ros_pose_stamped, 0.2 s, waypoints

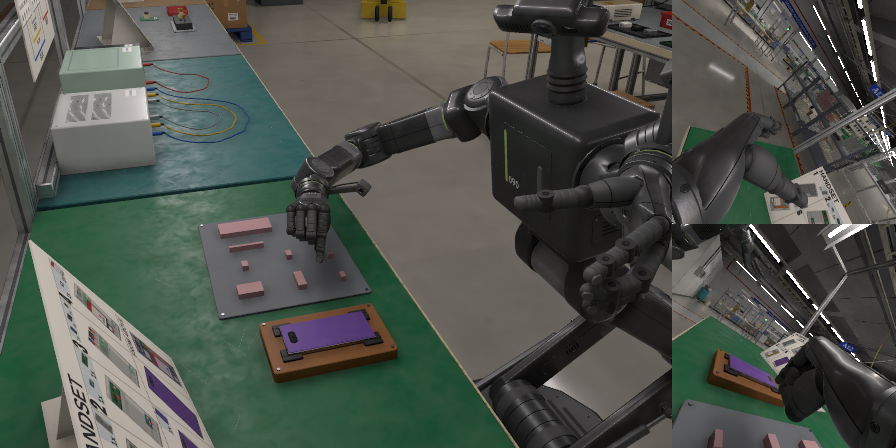R 505 -7 82, 22 72 -66, 19 63 75, 0, tips 21 44 80, 18 46 124, 6 43 74, -10 40 66, -23 39 60. L 417 495 381, 99 -6 -15, -4 -99 11, 96, tips 15 12 123, 21 -106 124, 4 -106 125, -13 -107 122, -28 -104 102. Base. Camera 752 903 665, -26 -84 -48, -96 30 0
right_pose: {position: {x: 0.5047, y: -0.0066, z: 0.0821}, orientation: {x: 0.134, y: 0.901, z: 0.408, w: 0.064}}
right_gripper: {position: 0.0000}
right_thumb: {thumb_x: 0.0208, thumb_y: 0.0439, thumb_z: 0.0804}
right_index: {index_x: 0.0177, index_y: 0.0463, index_z: 0.1241}
right_middle: {middle_x: 0.0058, middle_y: 0.0432, middle_z: 0.0744}
right_ring: {ring_x: -0.0101, ring_y: 0.0403, ring_z: 0.0661}
right_little: {little_x: -0.0226, little_y: 0.0392, little_z: 0.0598}
left_pose: {position: {x: 0.4168, y: 0.4950, z: 0.3810}, orientation: {x: 0.757, y: 0.021, z: 0.651, w: 0.056}}
left_gripper: {position: 0.0960}
left_thumb: {thumb_x: 0.0150, thumb_y: 0.0120, thumb_z: 0.1231}
left_index: {index_x: 0.0211, index_y: -0.1056, index_z: 0.1242}
left_middle: {middle_x: 0.0040, middle_y: -0.1062, middle_z: 0.1253}
left_ring: {ring_x: -0.0126, ring_y: -0.1069, ring_z: 0.1215}
left_little: {little_x: -0.0282, little_y: -0.1044, little_z: 0.1022}
base: {forward: 0.0000, left: 0.0000, turn_left: 0.000}

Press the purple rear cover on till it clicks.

right_pose: {position: {x: 0.5046, y: -0.0095, z: 0.0824}, orientation: {x: 0.136, y: 0.897, z: 0.415, w: 0.064}}
right_thumb: {thumb_x: 0.0212, thumb_y: 0.0444, thumb_z: 0.0803}
right_index: {index_x: 0.0172, index_y: 0.0474, index_z: 0.1243}
right_middle: {middle_x: 0.0058, middle_y: 0.0430, middle_z: 0.0745}
right_ring: {ring_x: -0.0102, ring_y: 0.0403, ring_z: 0.0668}
right_little: {little_x: -0.0226, little_y: 0.0393, little_z: 0.0597}
left_pose: {position: {x: 0.4171, y: 0.4950, z: 0.3807}, orientation: {x: 0.757, y: 0.021, z: 0.651, w: 0.055}}
base: {forward: 0.0001, left: -0.0002, turn_left: 0.000}
